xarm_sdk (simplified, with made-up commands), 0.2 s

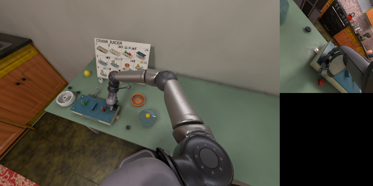R 461 9 50, 0 0 -100, -75 66 0, 11, tips 14 23 90, 14 57 90, 5 36 61, -8 34 54. Base. Head -22 55. Camera 119 -28 636, 53 -21 -82, -37 -93 0
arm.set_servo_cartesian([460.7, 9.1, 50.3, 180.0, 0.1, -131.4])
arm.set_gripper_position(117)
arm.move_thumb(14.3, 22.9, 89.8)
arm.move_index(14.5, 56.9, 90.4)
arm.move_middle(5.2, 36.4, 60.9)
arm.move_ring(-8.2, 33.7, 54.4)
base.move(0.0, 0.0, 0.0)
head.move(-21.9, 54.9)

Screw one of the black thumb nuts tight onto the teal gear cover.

arm.set_servo_cartesian([460.3, 9.3, 50.6, 180.0, 0.0, -131.4])
arm.set_gripper_position(0)
arm.move_thumb(17.2, 45.8, 77.9)
arm.move_index(18.3, 37.2, 78.6)
arm.move_middle(5.2, 36.4, 58.1)
arm.move_ring(-8.2, 33.7, 52.0)
head.move(-21.8, 54.8)
